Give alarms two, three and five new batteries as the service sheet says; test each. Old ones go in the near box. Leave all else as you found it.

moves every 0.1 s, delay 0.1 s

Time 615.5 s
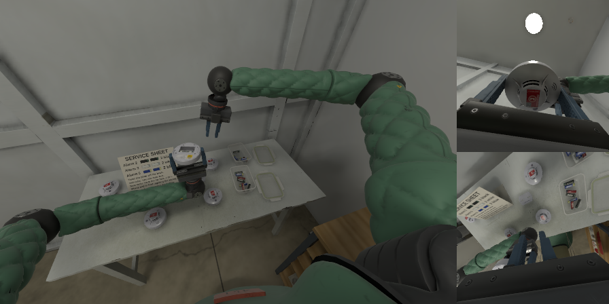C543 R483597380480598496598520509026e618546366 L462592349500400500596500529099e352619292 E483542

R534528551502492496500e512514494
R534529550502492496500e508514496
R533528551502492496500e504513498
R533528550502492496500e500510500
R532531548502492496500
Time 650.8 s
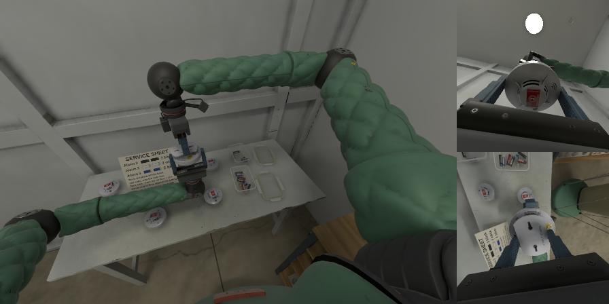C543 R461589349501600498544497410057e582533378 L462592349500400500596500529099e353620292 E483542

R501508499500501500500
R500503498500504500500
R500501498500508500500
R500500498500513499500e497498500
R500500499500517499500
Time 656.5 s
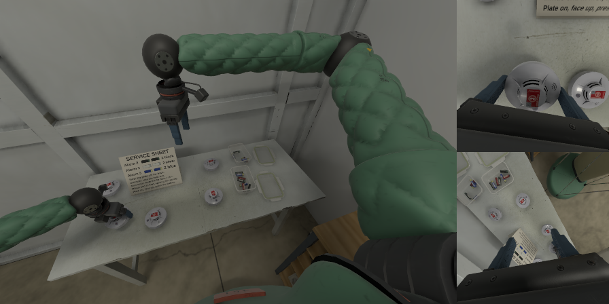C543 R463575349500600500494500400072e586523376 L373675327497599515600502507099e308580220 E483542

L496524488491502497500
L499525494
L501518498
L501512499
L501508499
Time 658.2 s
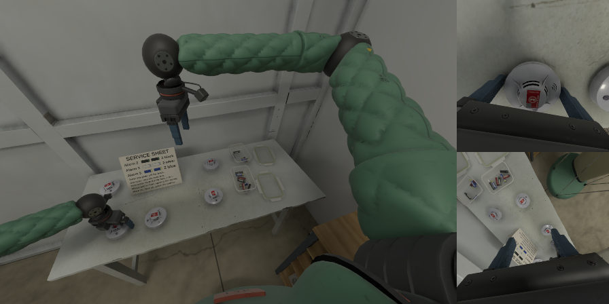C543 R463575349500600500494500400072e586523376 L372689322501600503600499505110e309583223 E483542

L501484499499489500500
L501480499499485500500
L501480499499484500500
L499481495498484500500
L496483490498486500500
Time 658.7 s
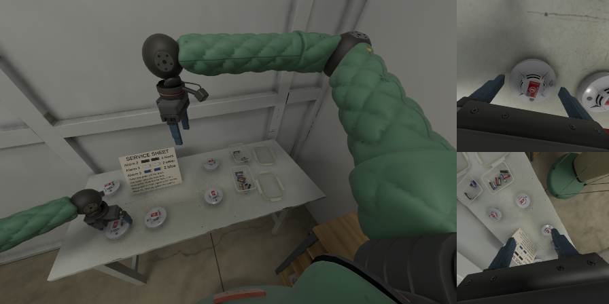C543 R463575349500600500494500400072e586523376 L372681322500600502597499526110e308581221 E483542

L489489480499491500500
L483495470500496500500
L482500467
L485505473
L491511483
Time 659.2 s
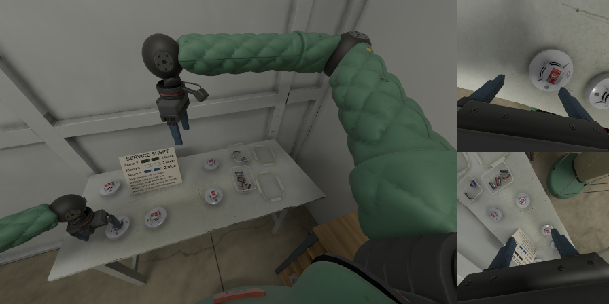C543 R462575349500600500494500400072e586523376 L365677311501600501592499540110e307575208 E483542

L498515494
L500512499
L501507500
hold
L501500498
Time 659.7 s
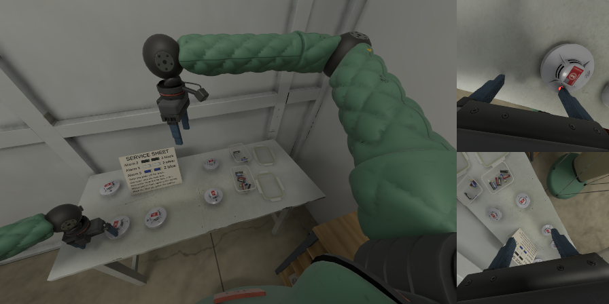C543 R463575349500600499494499400072e586523376 L362683307501600501592499539110e307575205 E483542

L501493498
L501484499
L501475500
L501469500
L501472499
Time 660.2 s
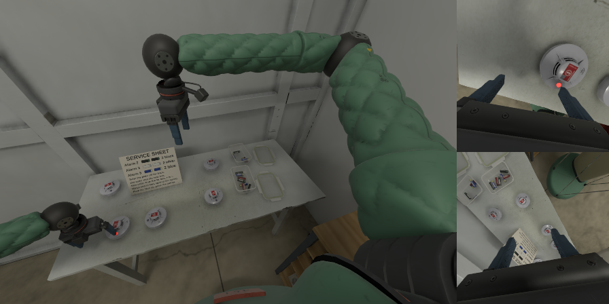C543 R463575349500600499494500400072e586523376 L362677307501600501592499539110e307573204 E483542

L502478499
L501487500
hold
hold
hold
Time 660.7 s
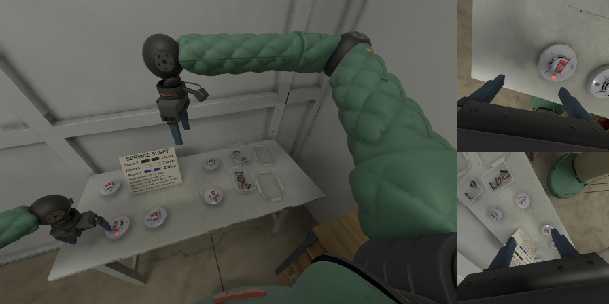C543 R462575349500600500494500400072e586523376 L362668307500600501592499539110e307570201 E483542

hold
hold
L502498499
L502498499
L502498499
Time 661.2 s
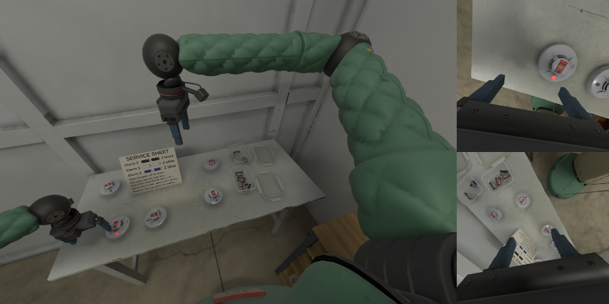C543 R463575349500600500494500400072e586523376 L362668307500600500592499539110e307570201 E483542

hold
hold
hold
hold
hold
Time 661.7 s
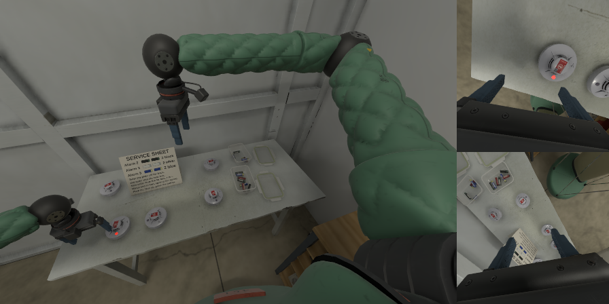C543 R463575349500600500494500400072e586523376 L363668307501600500592499539110e307570201 E483542

L510498504e499502515
L520497509500501501500e499506524
L535495516500503501500e501516536
L548495521500503500500e503523546
L556494526500503500500e505525556
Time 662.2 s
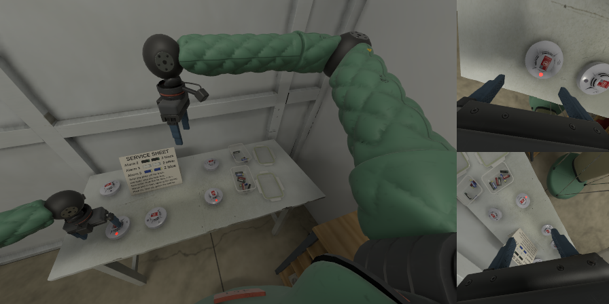C543 R463575349500600500494500400072e586523377 L373668312500600500593500537110e307573209 E483542

L560493528500504500500e509525563
L563493529500504500500
L561493528500503500500
L562493528500503500500
L561494527500504500500
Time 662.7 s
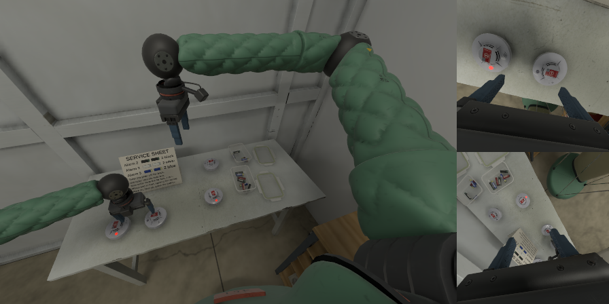C543 R462575349500600499494500400072e585523376 L405665326500600500595500531110e312585240 E483542

L562494528501504500500e529519567
L561493528501504500500
L562493529500503500500
L561494527500503500500
L561494527500504500500
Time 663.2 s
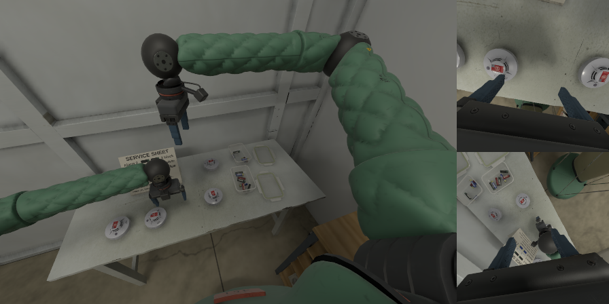C543 R462575349500600499494500400072e585523376 L438662342500600500597500525110e328596275 E483542

L560493527500504499500
L561493527501503499500
L558494527501503500500
L552494524500503500500
L541496518500503500500e536501531
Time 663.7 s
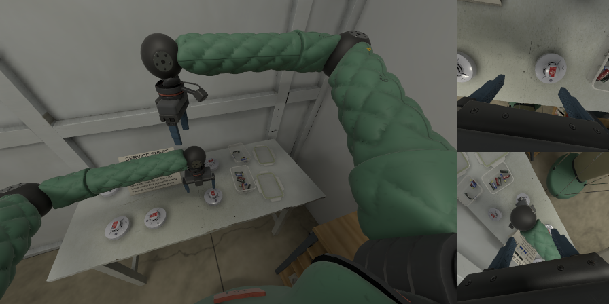C543 R462575348500600499494500400072e584523375 L469659357500600500598500518110e352601303 E483542

L526501511
L515505506501502500500
L505505501
hold
L499499499
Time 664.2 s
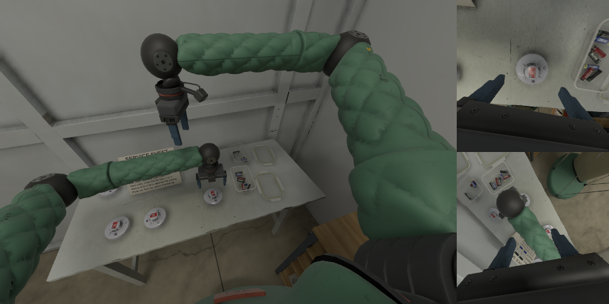C543 R462575348500600499494499400072e584523375 L479661361500600500599500515110e364602312 E483542

hold
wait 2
L499498499
L498498498
hold
L499499499
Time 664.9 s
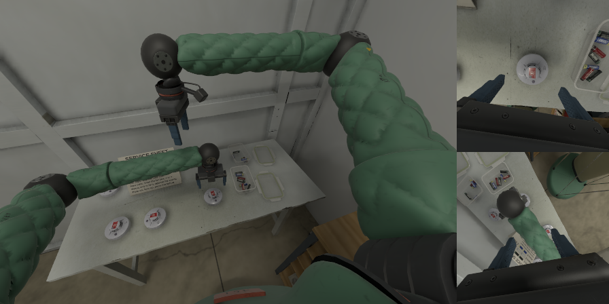C543 R462575348500600499494499400072e584523375 L479661361500600500599500515110e363602312 E483542

hold
hold
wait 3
L499508498
L499518498
L500527499500501499500
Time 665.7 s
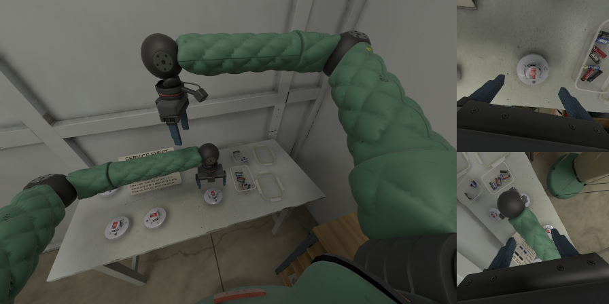C543 R462575348500600499494499400072e584523375 L479663361500600500599500515110e363603312 E483542

L500533499
L499534499500501500500
L500531499
L500528499
L500525498
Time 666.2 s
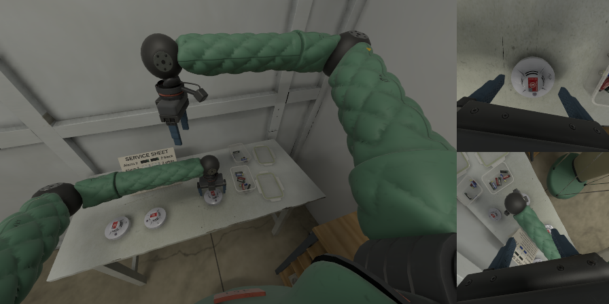C543 R462575348500600499494499400072e584523375 L479680361500600500599500514110e365611309 E483542

L499518499
L500509499
L500504499
hold
hold
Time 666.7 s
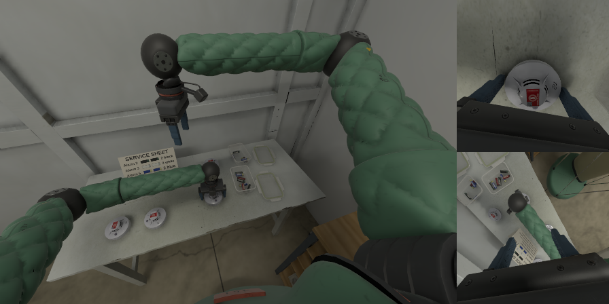C543 R462575348500600499494500400072e584523375 L479689361500600500599500514110e366615307 E483542

hold
L500498499500500500460
L500498499500500500460
L500499499500500500460
L499499499500500500490
L499499499501500500490
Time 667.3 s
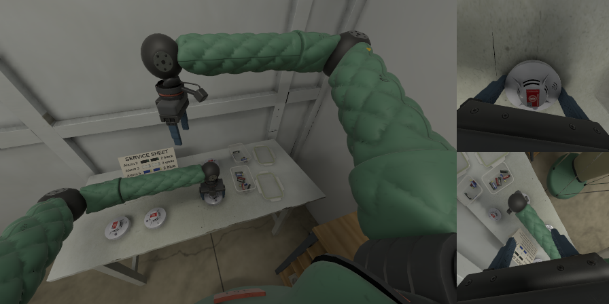C543 R462575348500600499494499400072e584523375 L479689361500600500599500514099e366615308 E483542

L500499499501500500490
L500499499500500500500
hold
hold
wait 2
L500490499
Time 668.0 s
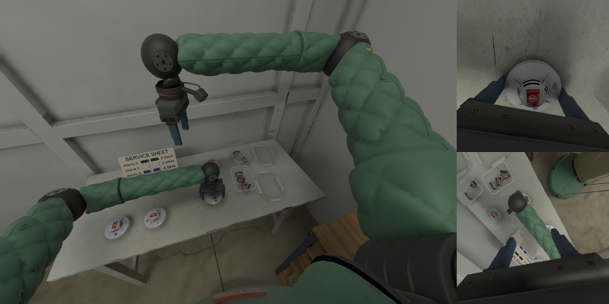C543 R462575348500600499494499400072e584523375 L479689361500600500599500514099e366615307 E483542

L499481499
L498471502502500500500
L496466507505500502500
L489471520512499505500
L482483532519498507500
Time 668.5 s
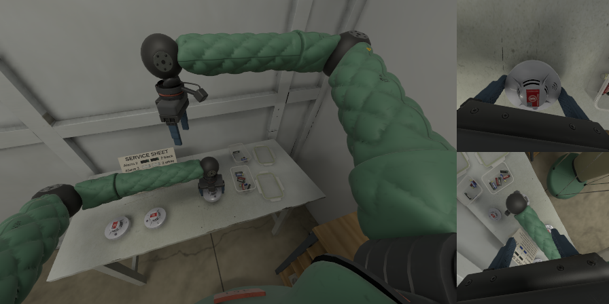C543 R462575348500600499494499400072e584523375 L478678363499600504599500514099e364610309 E483542

L476488543526497509500
L473486547530497511500
L473481547532497511500
L474475544533497511500
L477468538533498510500
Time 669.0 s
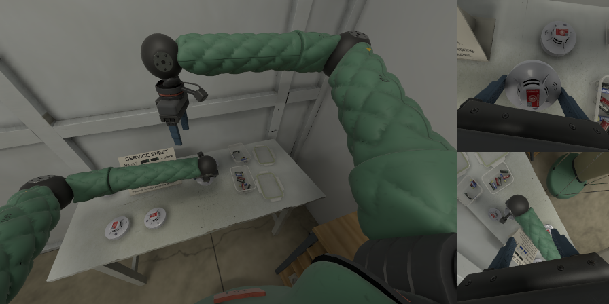C543 R462575348500600499494499400072e584523375 L465670385482586548597509521099e361602311 E483542

L478463534533498510500
L480457528534498510500
L483453523534498510500
L486451515533499510500e500489505
L488447509534499510500e499487505
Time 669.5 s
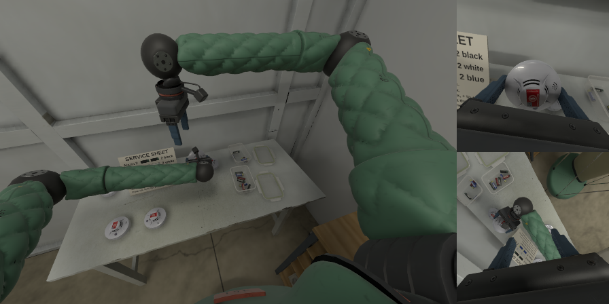C543 R462575348500600499494500400072e584523375 L454650403468540586594510531099e359597311 E483542

L491445501534499510500e500489505
L493446494534500510500e502490505
L497446486534500510500e502489506
L500448479533501509500e500497501
L503451472534501509500e497518491
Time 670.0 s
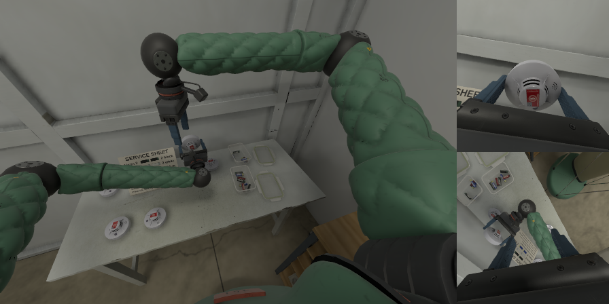C543 R462574348500600499494500400072e584522375 L450622403466478591593506537099e358589314 E483542

L504454465534501510500e494533482
L507459458533502510500e494536479
L509464453533502511500e494535478
L511470448534502511500e495536477
L513477444533503511500e497537476
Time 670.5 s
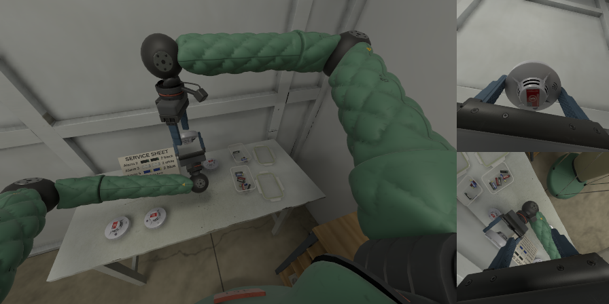C543 R462575348500600499494500400072e584523375 L453599384477425562594500535099e355602305 E483542

L513484446531503511500e498533477
L513490449527502510500e500530479
L512495456523502508500e502527482
L511499461520502507500e502519487
L508501470515501506500e500507495
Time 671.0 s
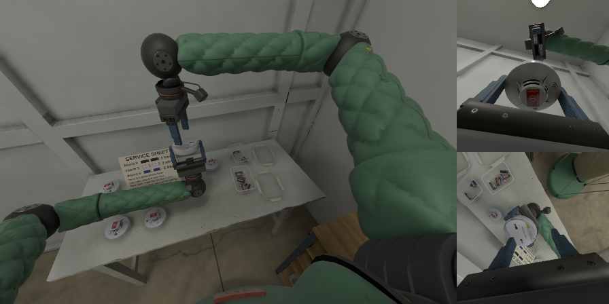C543 R462575348500600499494500400072e584523375 L460592358494402517595499530099e353618293 E483542

L506500479510500504500
L503499489506500502500
L502498495
hold
hold
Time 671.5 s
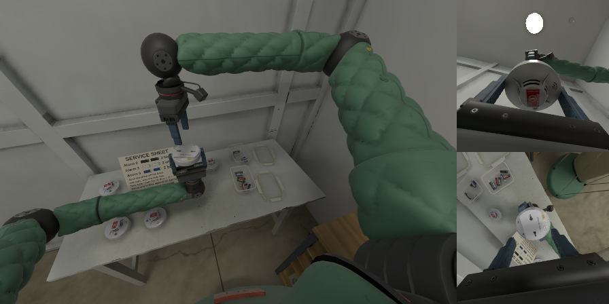C543 R462574348500600499494499400072e584523375 L462592348500400500596500529099e353619292 E483542

hold
L500499499
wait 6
R500507499
R500517498501499500500
R500526498e499515504 L501499499
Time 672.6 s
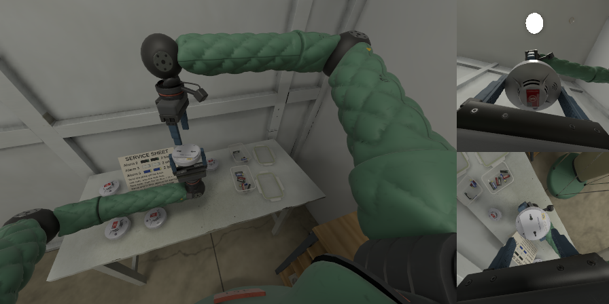C543 R462576348500600500494500400072e584523376 L462592348500400500596500529099e353620292 E483542

R500529499501499501500
R500527499
R501521498
R500513498
R500507498
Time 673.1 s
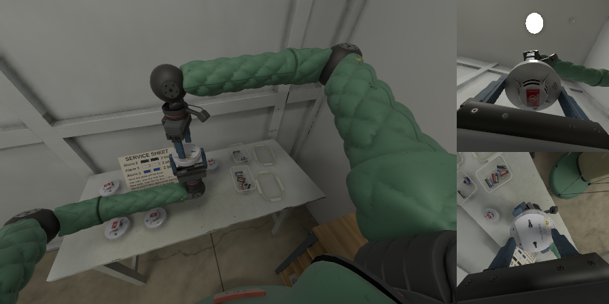C543 R462590348500600501495501400072e584530377 L462592348500400500596500529099e353620292 E483542

hold
hold
hold
R500499499500500500460
R500499499500500500460
R500499499500500500460
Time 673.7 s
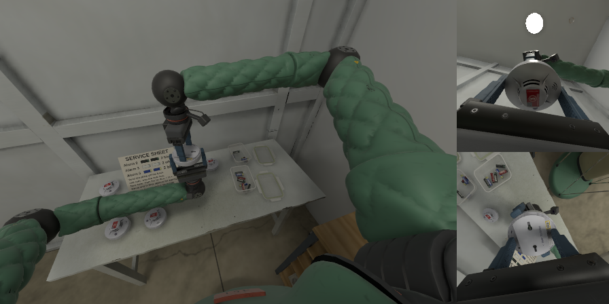C543 R462592348500600501495501400072e584532377 L462592348500400500596500529099e353620292 E483542

R501498499500500500460
R501498499500500500490
R500499499500500500490
R500499498500500500490
hold
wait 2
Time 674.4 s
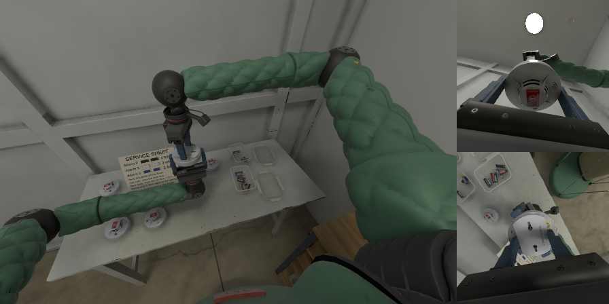C543 R462592348500600501495501400057e584532377 L462592348500400500596500529099e353620292 E483542

hold
R500498499500493500500
R500498499500485500500
R500499499500482500500e499505501
R500499499500481500500
R501498498501481500500
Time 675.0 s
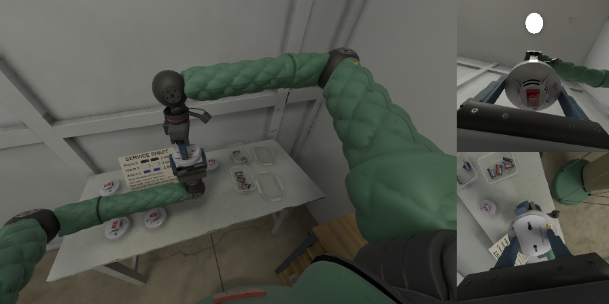C543 R462592348499600500516501401057e584533377 L462592348500400500596500529099e353620292 E483542

R501498498501482500500
R500498499500481500500
R500497499500482500500
R500496499501487500500
R500494499501493500500
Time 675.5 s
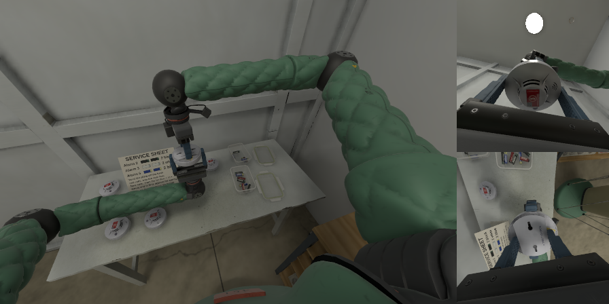C543 R462592348499600501548501412057e584534378 L462592348500400500596500529099e353620292 E483542

R500496498500497500500
hold
hold
hold
R500489499e499494499
R501480501
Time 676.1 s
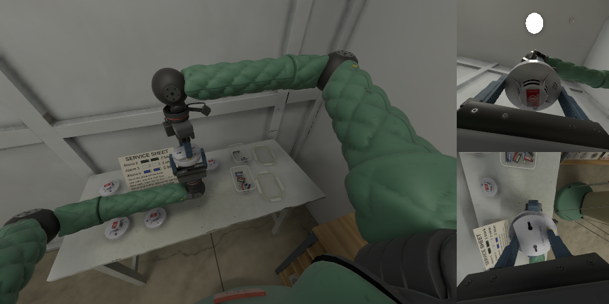C543 R462591348499600501552501414057e584534378 L462592348500400500596500529099e353620292 E483542

R506477512
R512480526500499500500
R519487543500498500500
R523496553500497500500
R522507550e524512495
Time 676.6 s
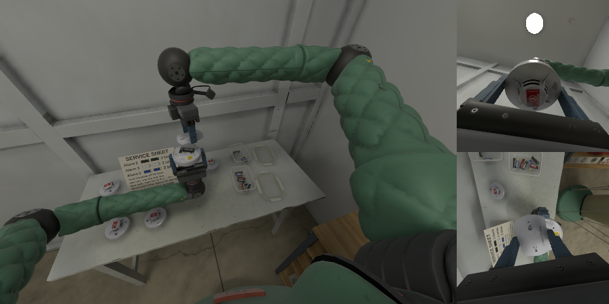C543 R467582360499600501553501415057e592531376 L462592348500400500596500529099e353620292 E483542

R518517542500498499500
R512528530501497499500
R509538522501497500500
R507544516501497500500
R505547513501497500500e501526502
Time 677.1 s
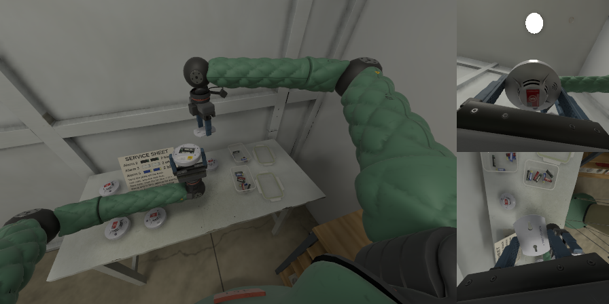C543 R475594380500600500557500418057e601539373 L462592348500400500596500529099e353620292 E483542

R504552510e500526502
R504554508500498500500e498529502
R503554507500497500500e497529502
R502556506500497500500e495530502 Le501503501
R501558504500497500500e493530502
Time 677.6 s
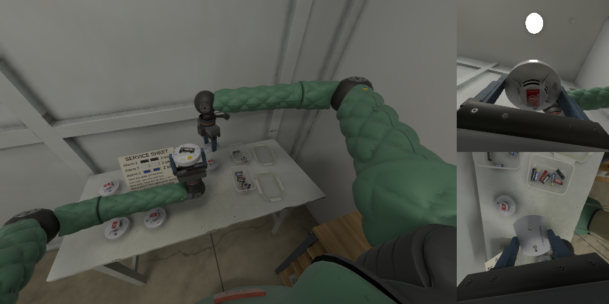C543 R478622387500600500561500421057e603552374 L462592348500400500596500529099e353620292 E483542

R501559503501497500500
R501559502501498500500
R502561501500498500500
R501562501500498501500e488532500
R500561501501498501500
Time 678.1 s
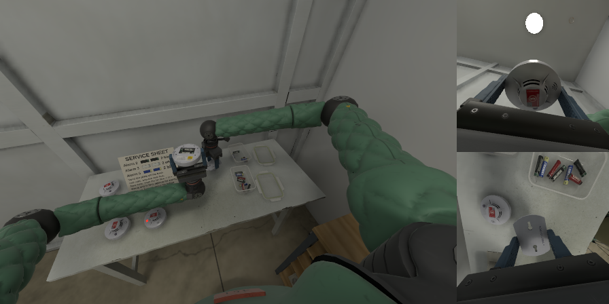C543 R479655389500600500565499424057e600569374 L462592348500400500596500529099e353620292 E483542

R500556500501498500500
R500549499
R500535499
R500524498e490514500
R500514499
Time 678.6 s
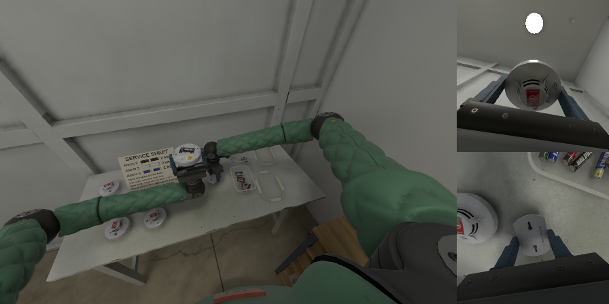C543 R479684389500600500567500426057e596583372 L462592348500400500596500529099e353620292 E483542

R499511499
R500505499
R500500499
hold
hold
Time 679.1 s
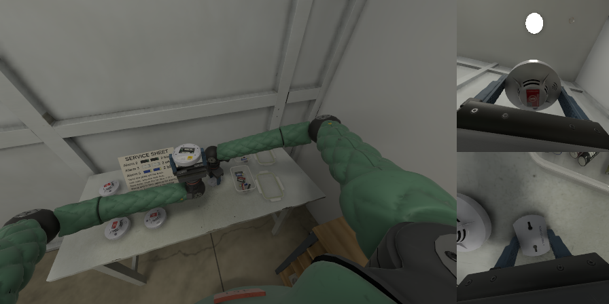C543 R479689390500600500567500426057e595585372 L462592348500400500596500529099e353620292 E483542

R500499499500500500515
hold
hold
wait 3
R499495499
R499491499
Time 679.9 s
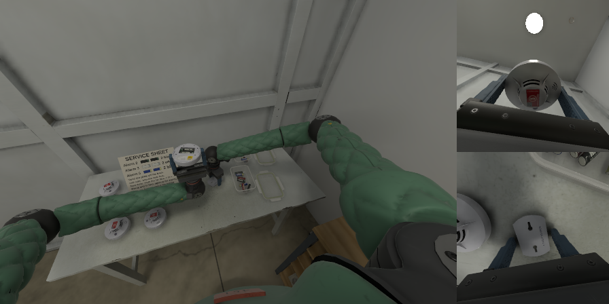C543 R479689390500600500567500426072e595585372 L462592348500400500596500529099e353620292 E483542

R500483499
R500473499
R500460498500501500500e502482503
R499447498500503500500e503475504
R499438498500506500500e505474503
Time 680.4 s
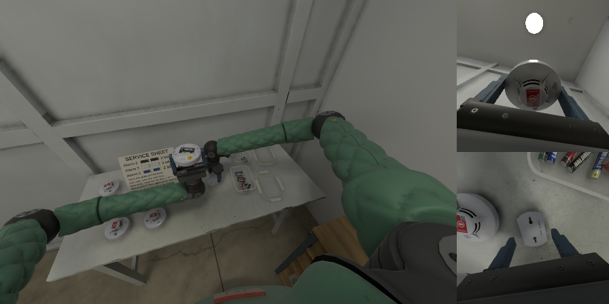C543 R479678389499600500566500425072e597580373 L462592348500400500596500529099e353620292 E483542

R499435497500509500500e505476502
R498433496500510500500e504474502
R498435495500510500500e502474502
R498434495500511500500e500472502
R498437494499511499500e499475502
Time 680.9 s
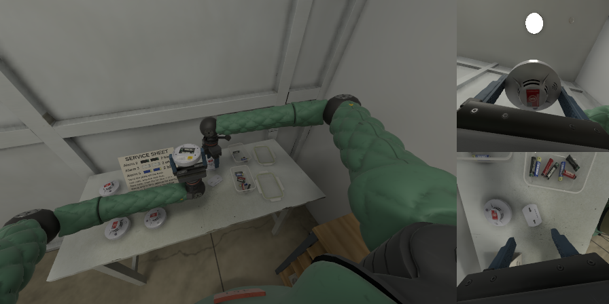C543 R479644388499600501554501416072e602564373 L462592348500400500596500529099e353620292 E483542

R496436493499511499500e496474503
R496439491500511500500e494476502
R495439489500511500500e495475501
R495442488500511500500e494474501
R494444485500511500500e492477501
